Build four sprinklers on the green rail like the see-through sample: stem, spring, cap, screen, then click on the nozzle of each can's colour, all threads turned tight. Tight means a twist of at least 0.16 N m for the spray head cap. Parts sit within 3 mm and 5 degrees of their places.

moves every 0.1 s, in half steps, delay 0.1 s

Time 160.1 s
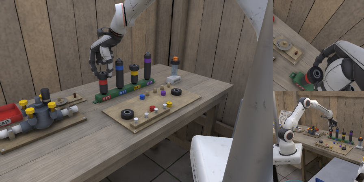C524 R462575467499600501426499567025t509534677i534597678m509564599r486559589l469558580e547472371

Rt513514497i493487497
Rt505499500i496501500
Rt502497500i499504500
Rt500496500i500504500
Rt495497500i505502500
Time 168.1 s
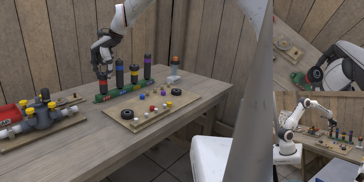C524 R462576467499600501426499567029t519531677i523599678m509564599r486559589l469558580e547472371

Rt501496500i499505500
Rt499496500i502504500
R501498498t491498500i509501500
Rt482504500i518496500
Rt477510500i521491500
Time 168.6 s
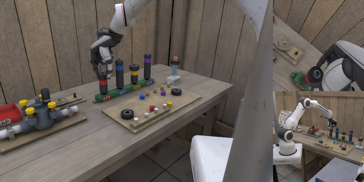C524 R462575467499600501426499567035t518527677i526603678m509564599r486559589l469558580e547472371

Rt483512499i516489499
Rt494511499i505490499
Rt505513499i497488498
Rt510514500i493487498
Rt512509501i493489498
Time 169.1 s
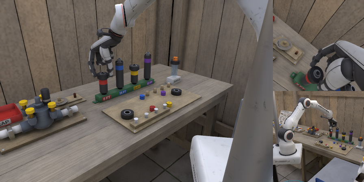C524 R462576467499600501426499567014t496541677i547590677m509564599r486559589l469558580e547472371

Rt512508500i492490497
Rt513508500i491491497
Rt515508499i490492497
Rt517508498i489492496
R504498499500502500500t518509498i488491496
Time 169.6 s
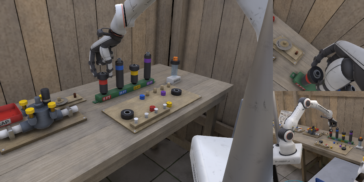C524 R462575467499600501426499567019t501538677i541593678m509564599r486559589l469558580e547472371

Rt518510498i488490497
Rt518512498i490489497
Rt516513498i492487497
R504496499t512513498i495488497
Rt509505499i498494499
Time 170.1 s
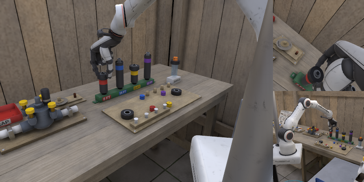C524 R462576468499600501425498567027t514532677i523599678m509564599r486559589l469558580e547472371

Rt508496500i500503500
Rt508494500i500505500
hold
hold
hold
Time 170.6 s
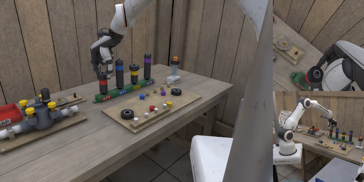C524 R462576467499600501426499567035t521527677i522603678m509564599r486559589l469558580e547472371

hold
Rm500500501
Rt500501500i499501500m499498505r499500503l500499502
Rm499498506
Rt500499500i500503500m500500503l500500502
R501496498t500494500i500508500m500500502r500499502l500500502
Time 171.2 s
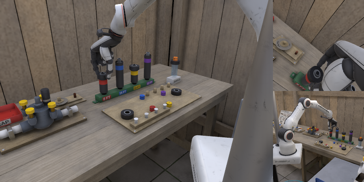C524 R462576467499600501426499567035t521527677i521605678m509561604r486559591l469557582e547472371

R501492498
R503478495l501499501
R506460492i500501500r500499501l501499501
R517448477500496500500t500499500
R532448462500490500500
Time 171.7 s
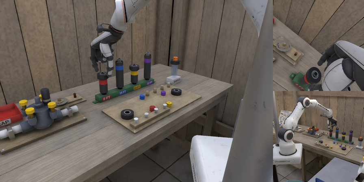C524 R463570466499600501426499567044t522521677i521612678m509562606r486557594l470556584e548470369

R546472442500484498500
R556500425500478498500
R561526418498474499500
R562540422498474500500
R561550426498476499500
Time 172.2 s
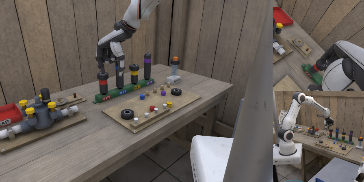C524 R477570447499600502414498551045t521521677i521612678m509562606r486557594l470556584e560459357

R559558427498478499500
R555564429496478499500
R552568432496480499500
R544566442498482499500
R537560454498488499500
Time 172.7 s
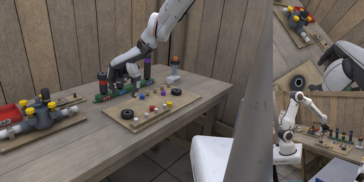C524 R491587429500600502406499534045t521521677i521612678m509562606r486557594l470556584e564456354

R526548469498494499500
R516536480
R506518492
hold
hold
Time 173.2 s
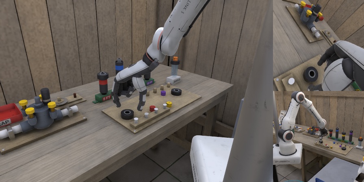C524 R494595425500600501405500531045t521521677i521612678m509562606r486557594l470556584e563457356

hold
hold
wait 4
R495512495500498502500t500506500i500495500
R488524491
R492528492t500505500i500495500
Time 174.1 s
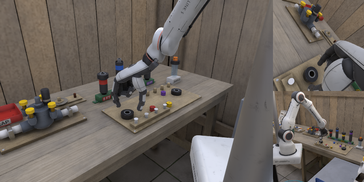C524 R494596425500600501405500531043t522522677i521611678m509562606r486557594l470556584e563458357

R499522496t500504500i500495500
R501516498t500504500i500495500
R501512498t500504500i500495500
Rt500505500i500495500
Rt499500500i500495500
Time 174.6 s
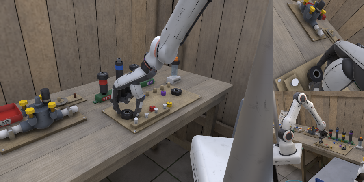C524 R492602424500600501405500530031t521530677i522603678m509561605r486557594l470556584e560460360

R502498500t500503499i500497499m500500499
Rt501508498i501493498m500500496r500500497l501500498
Rt502513498i501489498m500500495r500500496l501501496
R502494500t501512498m500500495r500500496
R502478500i501488498m500500495r500500496l501501496
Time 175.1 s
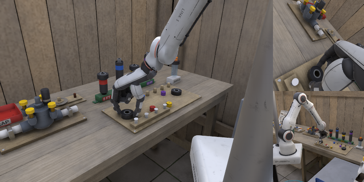C524 R493602424500600501405500530029t522531676i522601678m509562602r486557591l470556582e560460360

R500456502m500500496r500500496l501501497
R496430517500502500500m500500496r500501496l500501497
R492414537500506500500m500500496r500501496l500500497
R491412556500512500500m500500496r500501496l500501497
R489416566500516500500m500501496r500501496l500501497
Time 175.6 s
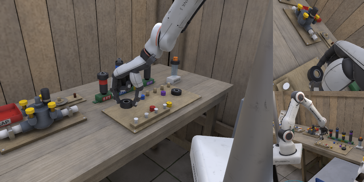C524 R492589428499600501405499532028t522532676i522601678m509562594r486558585l470558576e564457355

R486422573500518500500
R485426575500520500500m500502498r499502498l500501498
R484428582500520500500
R484434582500520500500
R483438584502522500500m500500499r500502499
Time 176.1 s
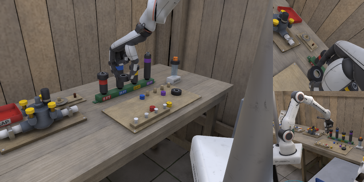C524 R487566450500600500413500549029t522532676i522601678m509564590r485560580l469560573e563458358

R483440586502524500500
R482444590502524500500
R482452590502522501500
R483468584502520501500
R486486571504518501500
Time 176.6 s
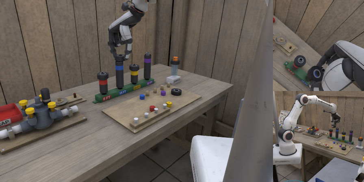C524 R483553472500600499424500565029t522532676i522601678m509564589r486561580l469560572e559464366

R489506548
R495516522502504501500
R499514506
hold
hold
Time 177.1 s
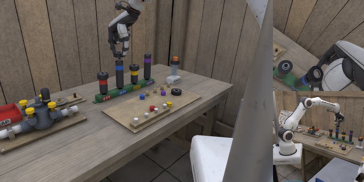C524 R480554484499600500430500572029t522532676i522601678m509564589r486561580l469560572e555471374

R501498496502500500500
hold
hold
hold
R503502497
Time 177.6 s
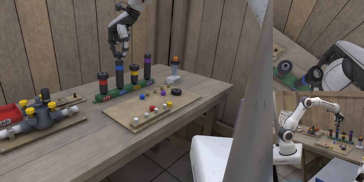C524 R480554484500600501430499572029t522532676i522601678m509564589r486561580l469560572e555470374

R503506497
R503508495
R503506495
R501506498
R501506498
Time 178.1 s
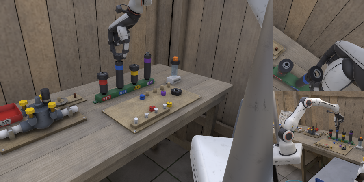C524 R481556484500600501430499572029t522532676i522601678m509564589r486561580l469560572e555470374

R501508498
R501508498
R501508498
R501508498
R501508498
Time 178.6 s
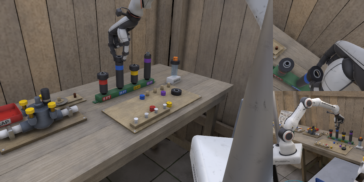C524 R480559484500600501430499572029t522532676i522601678m509564589r486561580l469560572e555471374

R501508498t499511498
R503506497
R503506497
hold
hold
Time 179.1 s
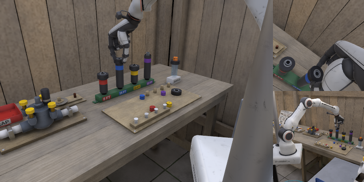C524 R480561484500600501430499572029t521532676i522601678m509564589r486561580l469560572e555471375

Rt501512498m500500501r500500501l500500501
Rt500500499i500500499m500500502r500499502l500499502
Rt499495500i500505500m500499504r500499503l501499503
Rt493496500i506504500m500499504r500499503
Rt484501500i516499500m500500503r500500503l501500502
Rt478508500i522492500m500500503l500500502
Rt480511500i520489500r500500502
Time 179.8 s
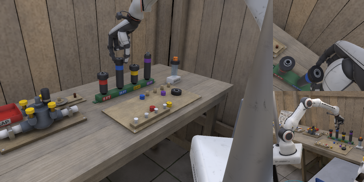C524 R481562484500600501430499572034t513528676i530605678m509563594r486560584l469559576e555471375

Rt490511500i509490500m500500502l500499502
Rt502512500i499489499r500499502
Rt509514500i492487498m500500501l501500501
Rt512509501m500500501
Rt511507500i493490497m500500501
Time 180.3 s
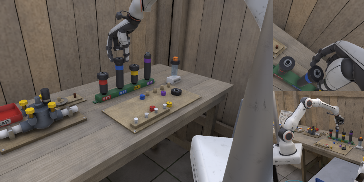C524 R481562484500600501430499572012t497543676i546591678m509563597r486559587l469558578e555471375

Rt512507499i492491497m500500501r500500501l500500501
Rt514506499i490492497
Rt515507498i488492497
Rt517508498i487492497
Rt518510497i488490496m500500501
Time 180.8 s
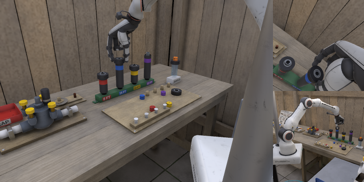C524 R481562484500600501430499572023t506536677i536597679m509563598r486559588l469558579e555471375

Rt517512497i490488497
Rt514514497i493487497
Rt507500499i495500500
R499496496t503497499i497502500
Rt502496500i499504500
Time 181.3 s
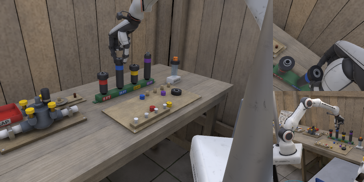C524 R481562484500600501430499572030t523531676i521602678m509563599r486559588l469558579e555471375

Rt497497500i502503500
Rt487499500i512501500
Rt477505500i521495500
Rt475511500i523490500
Rt484512500i515489500
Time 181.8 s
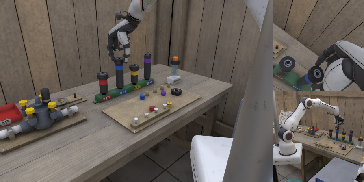C524 R480562484500600501430499572031t505530677i538602678m509563599r486559588l469558579e555471375

Rt497512500i504489499
Rt507514499i495487497
Rt510514499i492486497
Rt511508500i493491498
Rt512507500i492492498
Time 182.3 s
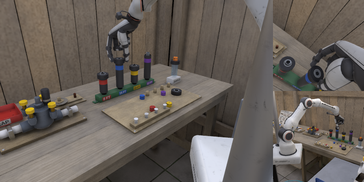C524 R480562484500600501430499572012t496543676i546590678m509563599r486559588l469558579e555471375

Rt514506499i491493497
Rt515507499i490493497
Rt516508498i488492497
Rt517509497i488491497
Rt517511497i489490497
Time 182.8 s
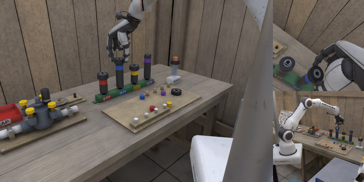C524 R480562484500600501430499572023t507536677i536597678m509563599r486559588l469558579e555471375

Rt515513497i491488497
Rt512515496
Rt504499499i496502500
Rt502496499i498505500
Rt500496500i499505500
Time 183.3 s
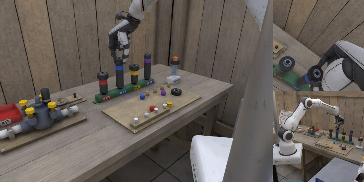C524 R481562484499600501430499572030t523531676i520602678m509563599r486559588l469558579e555471375

R501498498t492497500i508503500
Rt480502500i518497500
Rt474509500i524491500
Rt479512500i520489500
Rt492512500i508489499
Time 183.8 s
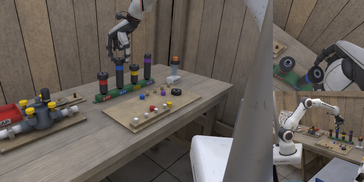C524 R480562484500600501430499572027t499533676i543599678m509563599r486559588l469558579e555471375

Rt504513500i497488498
Rt510514499i492486497
Rt511509500i493490498
Rt512507500i493491498
Rt513507500i492492498
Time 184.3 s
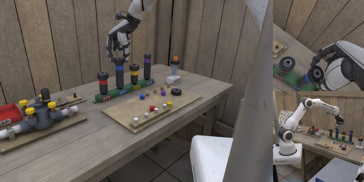C524 R480562484500600501430499572012t497543676i546590678m509563599r486559588l469558579e555471375

Rt514507499i490493497
Rt516508498i489493497
Rt517509497i488492496
Rt517510497i488490497
Rt516512497i490489497
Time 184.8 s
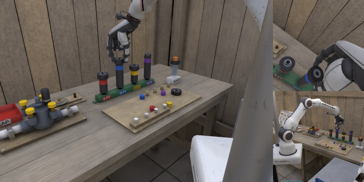C524 R481562484500600501430499572025t511534677i531599678m509563599r486559588l469558579e555471375

Rt513514497i493487498
Rt506499499i495501500
Rt503497499i498504500
Rt501495500i499505500
R501498498t495497500i503503500
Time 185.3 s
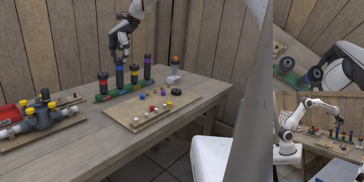C524 R480562484500600501430499572032t524530676i520603678m509563599r486559588l469558579e555471375

Rt485500500i514500500
Rt476506500i523494500
Rt476511500i523489500
Rt486512500i512489499
Rt499513500i501488499
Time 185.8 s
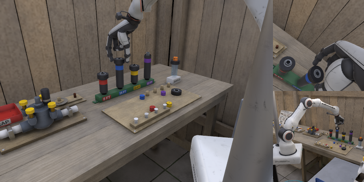C524 R480562484500600501430499572026t499533677i544599678m509563599r486559588l469558579e555471375

Rt508514500i493487498
Rt510513499i492487497
Rt512508500i493491497
Rt513507500i493491497
Rt514507499i491492497
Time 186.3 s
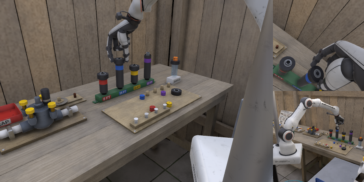C524 R480562484500600501430499572013t497542676i545591678m509563599r486559588l469558579e555471375

Rt515507498i489492497
Rt517508498i488492497
Rt518509497i488491497
Rt517512497i489489497
Rt514513497i491488497
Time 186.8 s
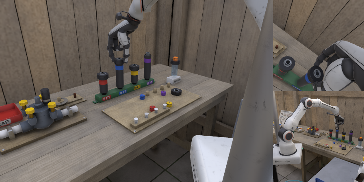C524 R481562484500600501430499572026t512534677i531599678m509563599r486559588l469558579e555471375

Rt511514497
Rt504498499i498503500
Rt502495499i499506500
Rt498495500i500505500
R501498498t489498500i509502500
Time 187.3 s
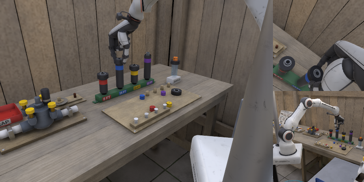C524 R481562484500600501430499572031t524530676i520603678m509563599r486559588l469558579e555471375

Rt478504500i520496500
Rt474510500i524490500
Rt481512500i517489500
Rt495512500i506489499
Rt506514500i496488498
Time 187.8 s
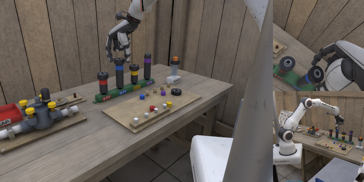C524 R480562484500600501430499572022t495536677i547597678m509563599r486559588l469558579e555471375

Rt510514499i492486497
Rt512509500i493490498
Rt513507500i493491498
Rt513507499i491492497
Rt514507499i489492497
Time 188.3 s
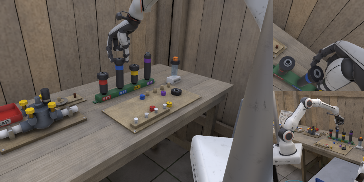C524 R481562484500600501430499572016t500540677i544593678m509563599r486559588l469558579e555471375

Rt516508498i488492497
Rt517509497i488491496
Rt517511497i489490497
Rt515513497i491488497
Rt512514497i494487498
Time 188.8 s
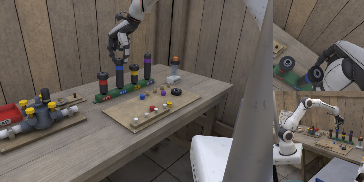C524 R481563484500600501430499572027t515533677i528600678m509563599r486559588l469558579e555471375

Rt505499499i496501500
Rt502496499i498504500
Rt500495500i499505500
Rt493497500i505503500
Rt483501500i516499500
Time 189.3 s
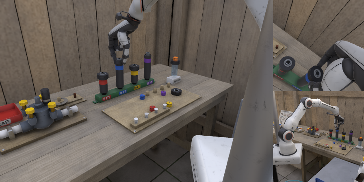C524 R480562484500600501430499572033t524529676i520605678m509563599r486559588l469558579e555471375

Rt475507500i524492500
Rt478511500i522489500
Rt489512500i510489499
Rt502513500i499488499
Rt509514499i493487497
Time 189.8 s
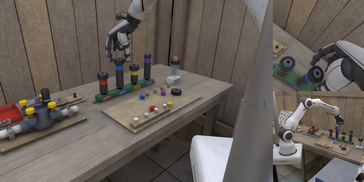C524 R480562484500600501430499572019t494538676i548594678m509563599r486559588l469558579e555471375

Rt512509500i493489497
Ri493490497
Rt513508500i492491498
Rt514508499i490492497
Rt516508498i488492497
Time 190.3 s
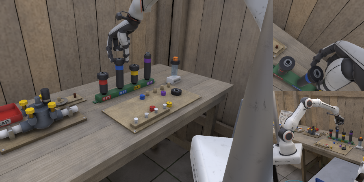C524 R480562484500600501430499572017t500539677i543593678m509563599r486559588l469558579e555471375

Rt517509497i487492496
Rt517510497i487490497
Rt516512497i489488497
Rt514514497i493487497
Rt506499499i495501500
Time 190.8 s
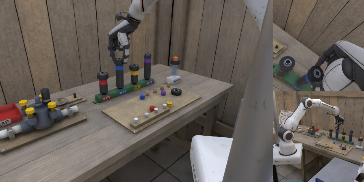C524 R481563484500600501430499572028t520532677i523601678m509563599r486559588l469558579e555471375

Rt503497499i498503500
Rt501495500i499505500
R501498498t497496500i502503500
Rt487499500i512501500
Rt477505500i521495500
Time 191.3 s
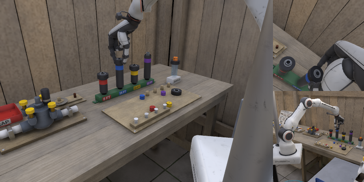C524 R480562484500600501430499572035t523528676i521605678m509563599r486559588l469558579e555471375

Rt475511500i523490500
Rt484512500i515489500
Rt497512500i504489499
Rt507514500i495487498
Rt510514499i492486497
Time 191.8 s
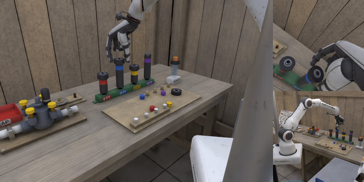C524 R480563484500600501430499572016t494540677i548593678m509563599r486559588l469558579e555471375

Rt512509500i493490497
Rt512507500i492491497
Rt514507499i490492497
Rt516507499i489492497
Rt517508498i488491497
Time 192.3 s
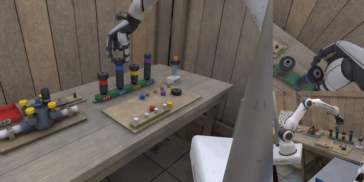C524 R480563484500600501430499572018t500539677i542594678m509563599r486559588l469558579e555471375

Rt517510497i488490496
Rt516512497i488489497
Rt515513497i491487497
hold
Rt504498499i497501500
